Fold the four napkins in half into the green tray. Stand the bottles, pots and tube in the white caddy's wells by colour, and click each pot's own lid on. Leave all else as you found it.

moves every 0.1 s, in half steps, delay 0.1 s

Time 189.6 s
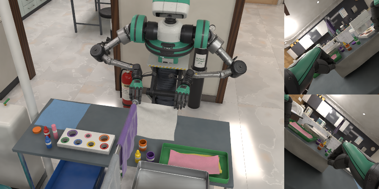C536 R497751576498580440497440420000t513537626i520551626m504549626r487547622l472548609e430726678 L549751565478581445530559575000t515458625i521449626m504452626r488453621l472451609e650731634

R491450460503500500500e501482463 L492450457
R491450460503500500500 L490450458504500499500
R490448458504500499500 L490450458
R490448458504500499500 L491448460503500498500
R493450459504500499500 L491450460503500498500
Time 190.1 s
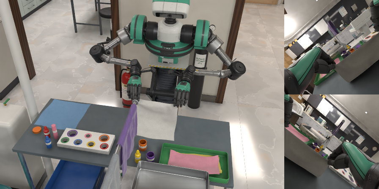C536 R495739566498582443497443418000t513537626i520551626m504549626r487547622l472548609e431723669 L547739555479582448530557577000t515458625i521449626m504452626r488453621l472451609e646728625

R493450459504500499500 L491450460504500499500e478478464
R491450460506500501500 L493450459504500499500e478476464
R490452461 L491452460503500498500e476478466
R491454462504500499500 L492454461505500497500
R492456464504500499500 L492456464
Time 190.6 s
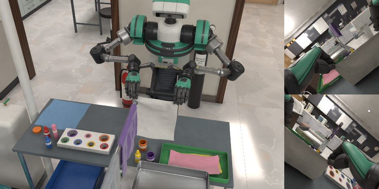C536 R492725554498585447497447415000t513537626i520551626m504549626r487547622l472548609e433718659 L544725543481585451532553579000t515458625i521449626m504452626r488453621l472451609e640723616

R493456466504500499500 L493456466504500499500
R494460467504500499500 L494460467504500499500
R494460470504500499500e511474470 L494460470504500499500
R493464473503500500500 L495464472503500498500
R494466475503500500500 L493464473503500498500
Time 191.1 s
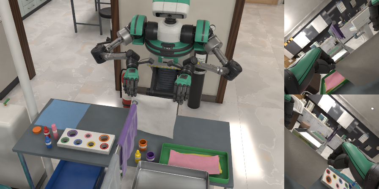C536 R491715545499587451497451413000t513537626i520551626m504549626r487547622l472548609e436713650 L543715535482588455532548581000t515458625i521449626m504452626r488453621l472451609e633718609

R496470476503500500500 L496470476
R494470477503500500500 L495472479502500499500
R496474481503500500500 L496476481
R497478485503500500500 L497476485502500499500
R497486492 L499486491
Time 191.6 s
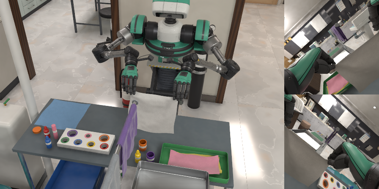C536 R490708540499589454497454411000t513537626i520551626m504549626r487547622l472548609e439709644 L541708529483589457533546582000t515458624i521449626m504452626r488453621l472451609e627713604

R499494498
hold
hold
hold
hold
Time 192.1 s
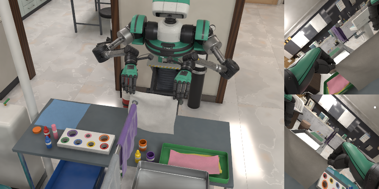C536 R489706539499589454497454411000t513537626i520551626m504549626r487547622l472548609e440708643 L541706528483589458533546583000t515457624i521449626m504452626r488453621l472451609e626712603

hold
R498500501
hold
hold
hold
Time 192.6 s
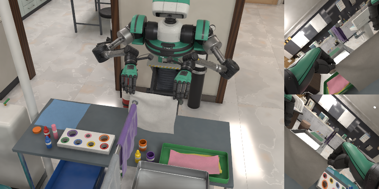C536 R489707539499589454497454411000t513537626i520551626m504549626r487547622l472548609e440708643 L541707528483589458533546582000t515457624i521449626m504452626r488453621l472451609e626712604

hold
hold
hold
hold
hold
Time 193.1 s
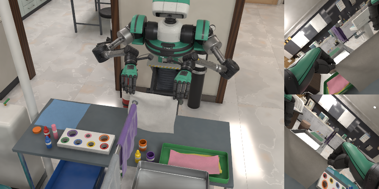C536 R489707539498589454497454411000t513537626i520551626m504549626r487547622l472548609e440708643 L541707528483589458533546582000t515457624i521449626m504452626r488453621l472451609e626712604

hold
hold
hold
hold
hold
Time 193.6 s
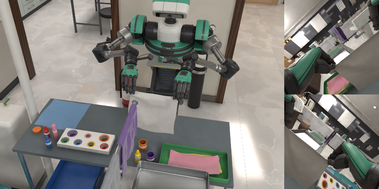C536 R489707539498589454497454411000t513537626i520551626m504549626r487547622l472548609e440708643 L541707528483589458533546582000t515457624i521449626m504452626r488453621l472451609e626712604

hold
hold
hold
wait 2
B500502500
B502511500
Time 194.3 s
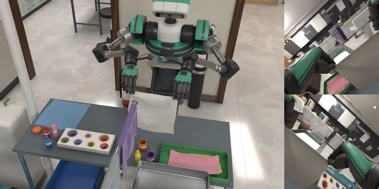C536 R489707539499589454497454411000t513537626i520551626m504549626r487547622l472548609e440708643 L541707528483589458533546582000t515457624i521449626m504452626r488453621l472451609e626712604

B505524500
B508538500
B509549500
L512502496501500502500 B511556500
B511560500
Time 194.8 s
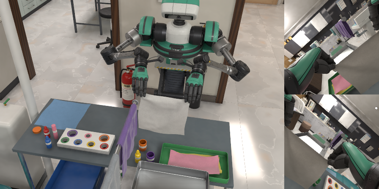C536 R506707532499589454497454411000t513537626i520551626m504549626r487547622l472548609e454708637 L558707521483589458533546583000t515457624i521449626m504452626r488453621l472451609e640712598

B512561499
B511559499
B510553500
B508545500
B507533500
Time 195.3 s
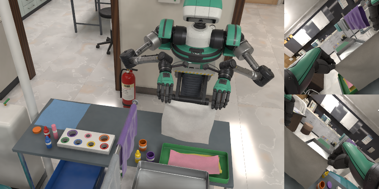C536 R534707520498589455497454411000t513537626i520551626m504549626r487547622l472548609e482708626 L587707509483589458533546583000t515457624i521449626m504452626r488453621l472451609e669712586

B504519500
hold
hold
hold
hold
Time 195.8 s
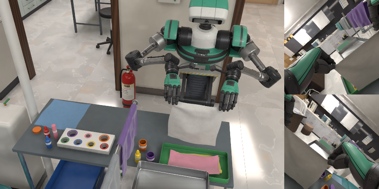C536 R540707517498589454497454411000t513537626i520551626m504549626r487547622l472548609e491708622 L592707506483589458533546583000t515457624i521449626m504452626r488453621l472451609e677712582

hold
L503500498
hold
hold
hold
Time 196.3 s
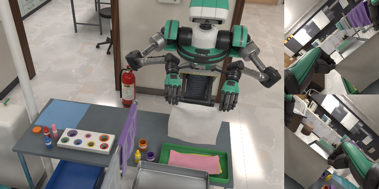C536 R540707517498589454497454411000t513537626i520551626m504549626r487547622l472548609e491708622 L592707506483589458533546583000t515457624i521449626m504452626r488453621l472451609e677712582

hold
hold
hold
hold
hold
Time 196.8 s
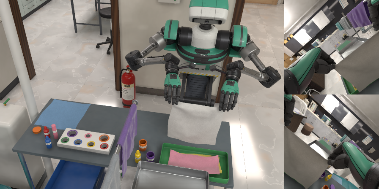C536 R540707517498589454497454411000t513537626i520551626m504549626r487547622l472548609e491708622 L592707506483589458533546583000t515457624i521449626m504452626r488453621l472451609e677712582

hold
hold
hold
hold
R500498497 L500498497
R501498492 L501498492
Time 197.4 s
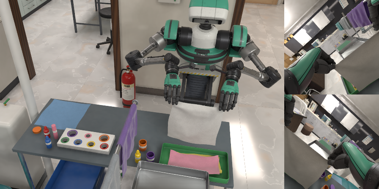C536 R540707517498589454497454411000t513537626i520551626m504549626r487547622l472548609e491708622 L592707506483589458533546583000t515457624i521449626m504452626r488453621l472451609e677712582

R502496486 L502496489
R502496486 L502496486
R503496483 L503498483
R503498483 L503498483
R502498482 L503498481
